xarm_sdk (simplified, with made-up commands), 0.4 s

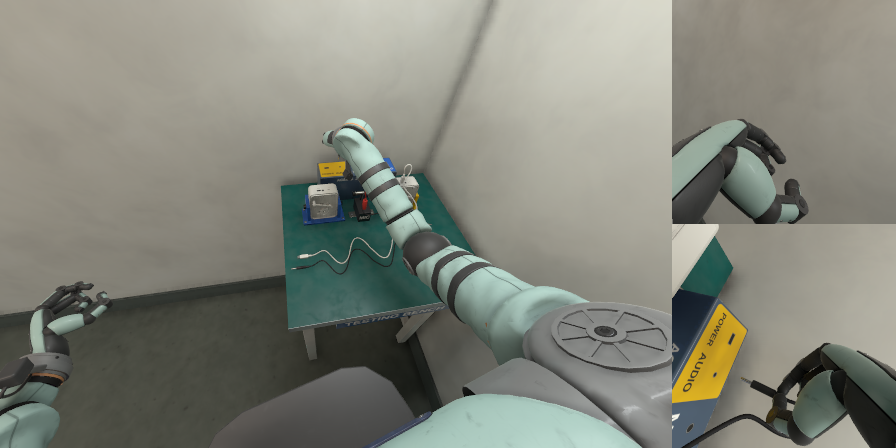R 710 -290 981, 50 -61 -62, 79 62 3, 0, tips 15 32 91, 16 45 92, 5 38 53. L 439 278 970, 70 -69 -19, -71 -71 -4, 12, tips 14 -22 91, 15 -56 92, 5 -36 62. Base. Head -21 45. Camera 121 -29 1386, 58 -26 -77, -36 -93 4
right.set_servo_cartesian([710.3, -290.5, 980.8, 177.3, 51.9, 125.9])
right.set_gripper_position(0)
right.move_thumb(14.9, 32.3, 90.6)
right.move_index(15.6, 45.0, 92.5)
right.move_middle(5.2, 38.0, 52.9)
left.set_servo_cartesian([439.4, 278.2, 970.0, -168.7, -79.1, -56.2])
left.set_gripper_position(122)
left.move_thumb(14.1, -22.0, 90.6)
left.move_index(14.7, -56.3, 91.9)
left.move_middle(4.8, -36.1, 61.8)
base.move(0.0, 0.0, 0.0)
head.move(-21.3, 44.7)

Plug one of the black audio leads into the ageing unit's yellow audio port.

right.set_servo_cartesian([712.6, -294.0, 979.7, 177.3, 54.8, 126.8])
right.move_thumb(15.9, 41.3, 85.6)
right.move_index(17.6, 36.0, 86.5)
right.move_middle(5.2, 37.3, 52.6)
left.set_servo_cartesian([439.3, 278.5, 969.7, -168.6, -79.1, -56.4])
left.move_thumb(14.2, -22.0, 91.1)
left.move_index(14.7, -56.4, 91.9)
left.move_middle(4.8, -36.2, 61.8)
base.move(-0.1, 0.0, 0.0)
